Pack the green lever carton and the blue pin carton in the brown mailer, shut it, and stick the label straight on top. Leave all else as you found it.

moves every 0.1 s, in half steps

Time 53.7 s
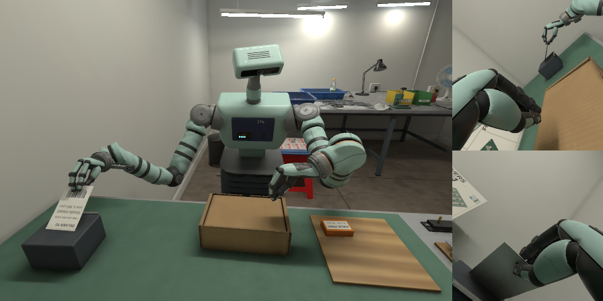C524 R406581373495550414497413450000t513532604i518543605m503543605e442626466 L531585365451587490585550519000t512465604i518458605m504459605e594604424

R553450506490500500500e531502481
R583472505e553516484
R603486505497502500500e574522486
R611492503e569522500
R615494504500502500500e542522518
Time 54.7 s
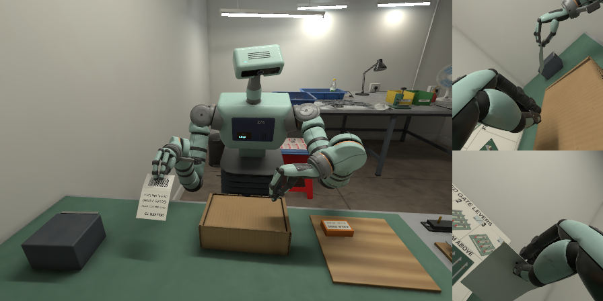C524 R462576374491547412495412453000t513532604i518543605m503543605e463634468 L531585365451587490585550519000t512465604i518458605m504459605e594604424

R614498503500502500500e510496493
R614498503e509492484
R613496504e507486476
R613496504500500500500e506480467
R611498503500502500500e508474461
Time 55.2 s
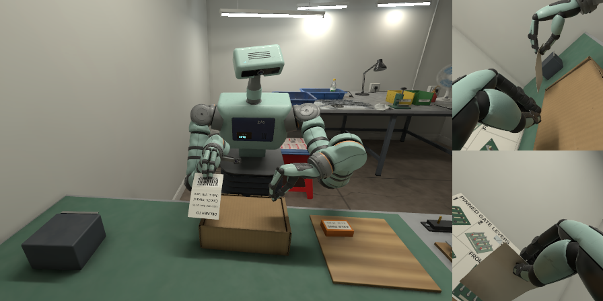C524 R493576374489547412494412453000t513532604i517543605m503543605e467631463 L531585365451587490585550519000t512465604i518458605m504459605e594604424

R604498503e515470459
R581498504500500500500e511472464 Lt500497499
R554498504e505478472
R528496503e500486483
Re497492493 Li500502499
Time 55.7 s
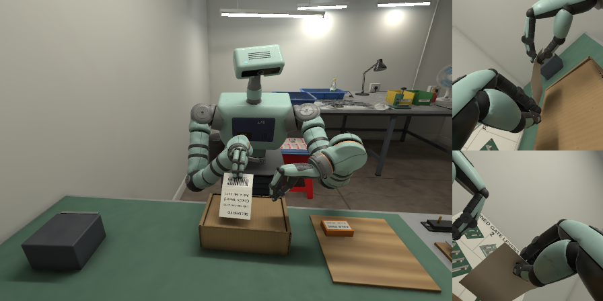C524 R509576374488547412494412454000t513532604i517543605m503543605e469625455 L531585365451587490585550519000t512465604i518458605m504459605e594604424

hold
hold
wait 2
R499498502
R496498502
hold
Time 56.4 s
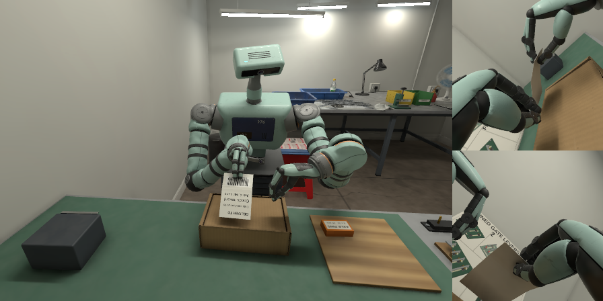C524 R509577374489547412494412454000t513532604i517543605m503543605e469625455 L531585365451587490585550519000t512465604i518458605m504459605e594604424

hold
R500506503500498500500
R502516504500496500500 Lt501497499
R503528510500494500500 L498498503
R503536517500494503500 L492498504i499503499
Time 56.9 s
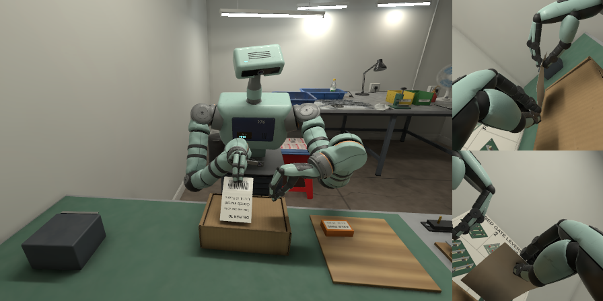C524 R510581375491547412495412453000t513532604i517543605m503543605e467627458 L531585365451587490585550519000t512465604i518458605m504459605e594604424

R502540521e479518526 L475504507
R503540524e483518527 L457508509
R502538521 L444512509i500503499
R501534516 L440516511
R499528512 L442520512
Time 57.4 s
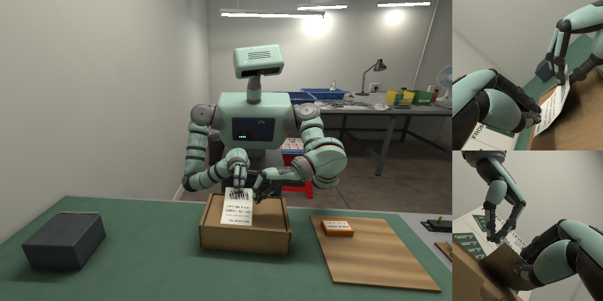C524 R510592380492547412497412453000t513532604i517543605m503543605e463632465 L519589367451587490585550519000t512465604i518458605m504459605e587606425

R501522508 L448524514
R502510504 L461530516
R500500500 L477534515
R500498500 L491526509e503516510
R500498500t501502500 L498516506e510506503
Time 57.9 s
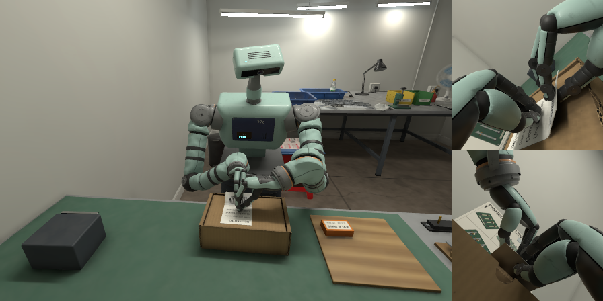C524 R510595380492547412497412453000t512531604i517542605m503542605e462633467 L510597370451587490585550519000t512464603i518457605m504459605e583610428

R500496500 L500512503t501492497i499507497m500503498
Lt503487494i498512494m500506496
Lt503485493i498514494m500507496
hold
Rt500501500i500499500 Li499514494
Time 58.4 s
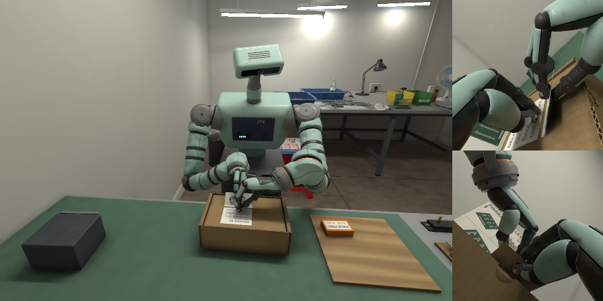C524 R510595380492547412497412453000t513532604i517543605m503542605e462633467 L510597370451586489584550518000t510461602i516458605m503458605e584611428

Rt500499500i500501500m500501500
Rt500498500i500501500m500502500
Rt500497500i500502500m500503500
Rt500497500i500503500m500503500 Lt504486494i498510495
Rt500494500i500507500m500506500
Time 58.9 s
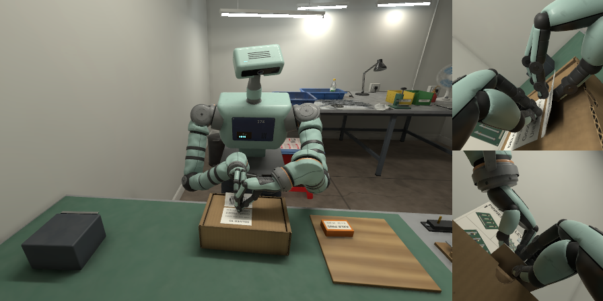C524 R510595380492547412497412453003t513529604i517545605m503545605e462633467 L510597370451586489584551518000t511460602i518461604m503458605e584611428

Rt500494500m500507500
Rt500495500i500505500
Rt500496500
hold
Ri501501501
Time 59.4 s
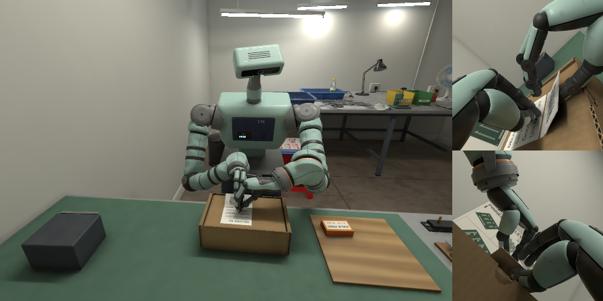C524 R510595380492547412497412453014t513525604i517551605m503552605e462633467 L510597370451586489584550518000t510460602i516461604m503458605e584611428

hold
hold
R500498503
R499498504
Rt500497501
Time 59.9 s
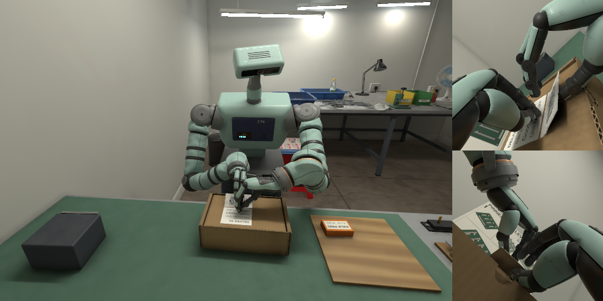C524 R510595380492547412497412453015t513525604i518552606m503552605e463633467 L510597370451586489584551518000t510460602i516461604m503458605e584611428

R499498504
R501498506
hold
hold
R499498504
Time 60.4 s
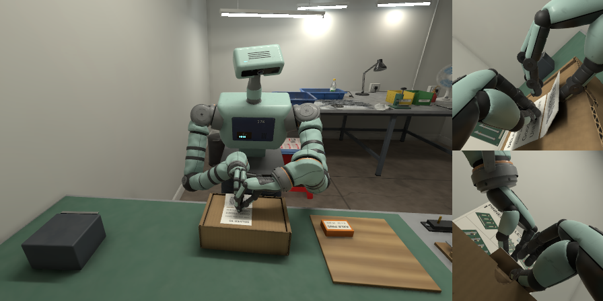C524 R510595381492547412497412453015t513524605i518552606m503552605e463633467 L510597370451586489584550518000t510460602i516461604m503458605e584611428

R499498504
R500498503
R500498503
R500498503
R500498503
R500498503
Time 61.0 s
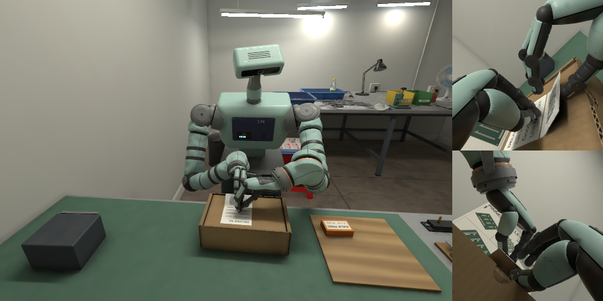C524 R510595382492547412497412453015t513525605i518552606m503552605e463634468 L510597370451586489584550518000t510460602i516461604m503458605e584611428

R500498503
R500498503
hold
hold
R499498504
R499496509
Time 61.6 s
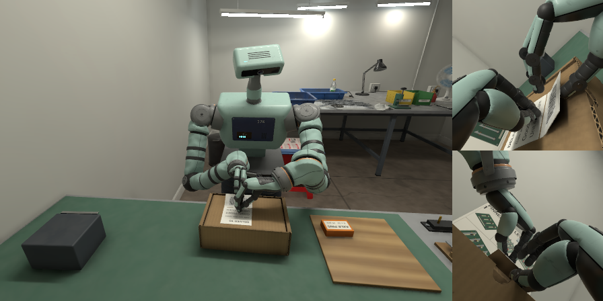C524 R510595382492547412497412453015t513524605i518552606m503552605e463634468 L510597370451586489584550518000t510460602i516461604m503458605e584611428

R498496516 L500502497
R499494522e493502507 L497496493
R497490525500498500500t500501500 L496490478
R493484530t500498500i500504500m500504501 L494486467500498500500i500510495
R478472534t500493500i500509500m500509501 L494492464
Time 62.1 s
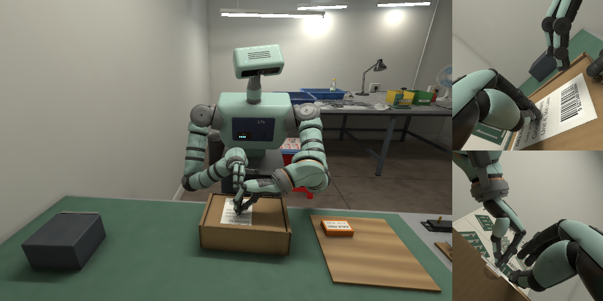C524 R510593388493547412498412453018t513523605i518553606m503553605e462635471 L509596365451587490585550519000t510460602i517462604m503458605e583607426

R461462534t500487500i500514500m500514500 L496502468
R440462526t500487500i500515500m500515500 L498506482
R422464520e444492509 L501508496
R412468516m500505500e431486514
R413474511e430484519 L500504503t504489495i499507496m501506497
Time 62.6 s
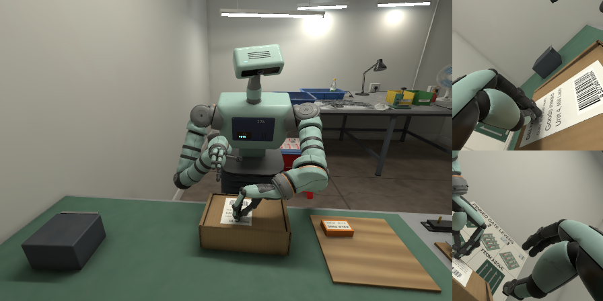C524 R492584395493547412498412453049t512508605i518570606m503570606e450634474 L509597361451586489584550519000t510460602i518462604m503457605e581604425

R435480508e450488515 L500496510t503498499i500502500m501504499
R465488504e473492507 L503488520t502503501i501498501m500502500
R488492503e489496502 L506486539
R498494503e497498500 L508490555t501502500m500501499
Rt500501500 L509496563
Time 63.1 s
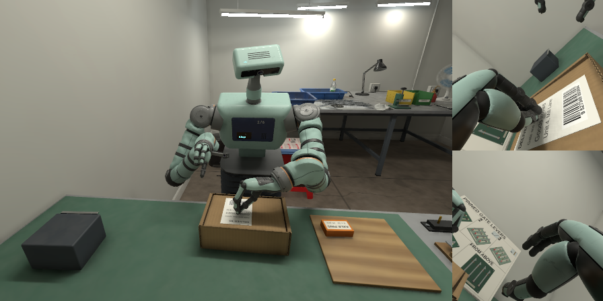C524 R482581395493547412498412453050t512507605i518571606m503571606e442632477 L510595368451587489584550519000t511462603i519459605m503458606e584608427

L509500563
L509504553
L505508541
L504512522
L501512508
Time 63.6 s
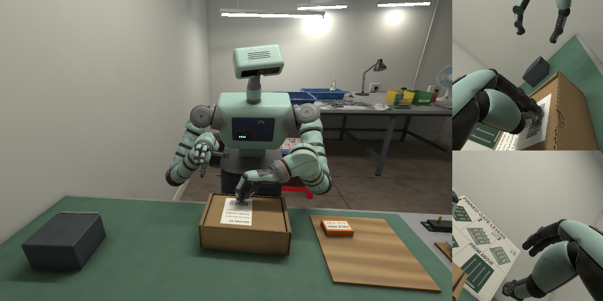C524 R483581395493547412498412453050t512508605i518571606m503571606e442632477 L511597380451587489584550519000t511463602i519459605m503458605e588616432

L500508503
Lt502495498i499505498m501504498
Lt503488495i498510496m501507497
Lt503486494i498511495m501508497
Lt503487494
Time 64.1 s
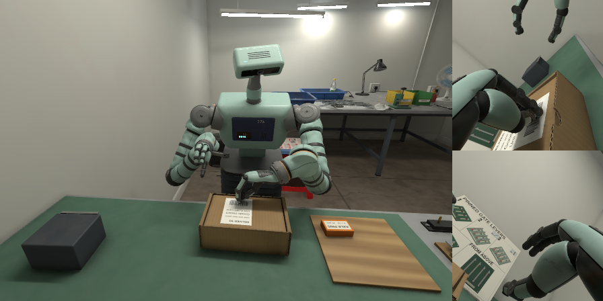C524 R483581396493547412498412453050t512508605i518571606m503571606e442632477 L511598380451586489584550519000t511460601i520462604m503457605e588616432

hold
Lt506486495i501509496m501508496
hold
hold
Lt504492496i499505497m502507497
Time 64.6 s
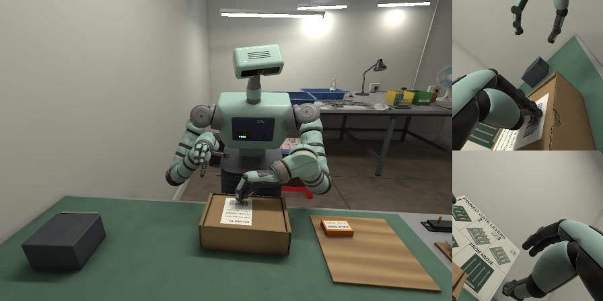C524 R482581396493547412498412453050t512508605i518571606m503571606e442632477 L511598380451586489584550519000t510458602i519464603m502457605e588616432

R503498500 Lt502499500i499499501m502504499
Lt502504502i499496502m502502500
Lt501503501i500496502
Lt502501500i500499500m500503499
Lt502496498i499504498m500505498
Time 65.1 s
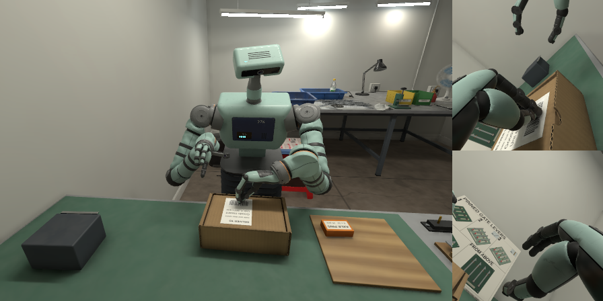C524 R483581395493547412498412453050t512508605i518571606m503571606e443632476 L512598380451586489584550519000t511460602i519462604m503457606e588616432

Lt503488494i498509496m501508496
R500498500 L500502500t504491496i498505497m501505497
L502494501t503505501i500492502m500495500
L508478503t504520503i501480503m500483501e499490492
L519456504t504525503i501474502m500481500e506480485
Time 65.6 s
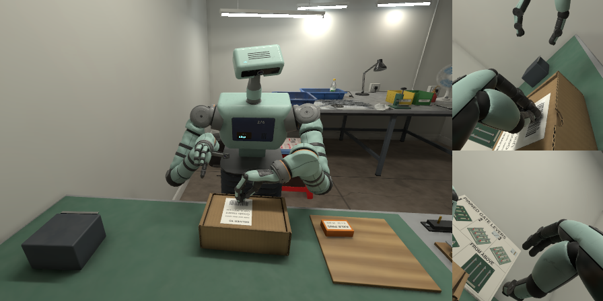C524 R483581395493547412498412453050t512508605i518571606m503571606e443632476 L512596380451587489584550519000t509463602i517460604m503450606e589615431

L537444507i501476502e523474482
L554442507i501489499e537472482
L570444506e546472484
L578446504
L579448503i500499500
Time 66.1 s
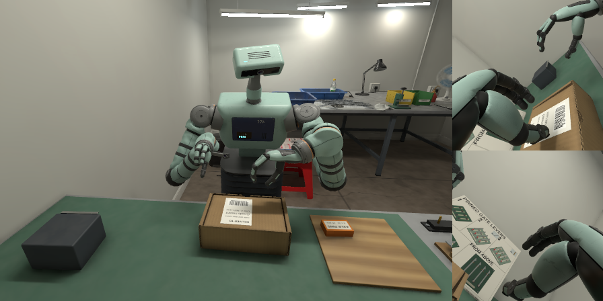C524 R483581395493547412498412453050t512508605i518571606m503571606e442632477 L528582381451587489584550519035t513484605i518437605m503436606e600608427

L575452505
L561460504
L540472502
L520484502
L508492503
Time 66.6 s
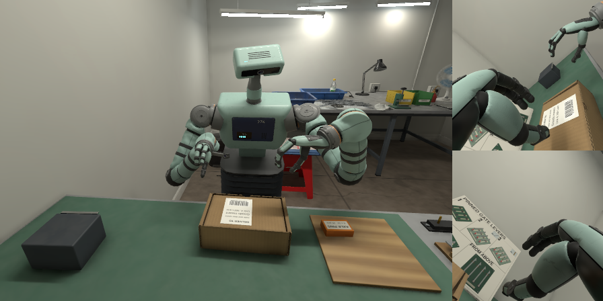C524 R483581395493547412498412453050t512508605i518571606m503571606e442632477 L542573381451587489584550519036t513485605i518437605m503436606e611602426

hold
hold
hold
hold
hold
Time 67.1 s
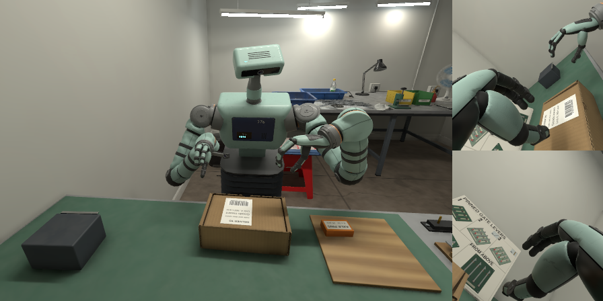C524 R483581395493547412498412453050t512508605i518571606m503571606e443632477 L542573382451587489584550519036t513485605i518437605m503436606e611602426

hold
hold
hold
hold
hold
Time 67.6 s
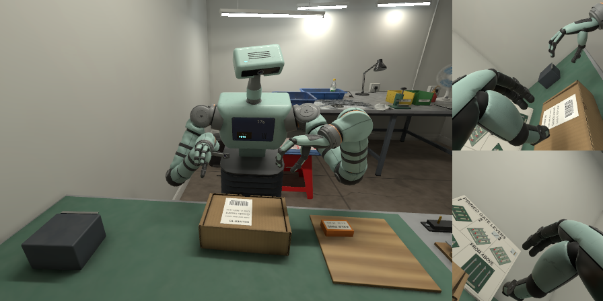C524 R483581395493547412498412453050t512508605i518571606m503571606e443632477 L542573382451587489584550519036t513485605i518437605m503436606e611602426

done
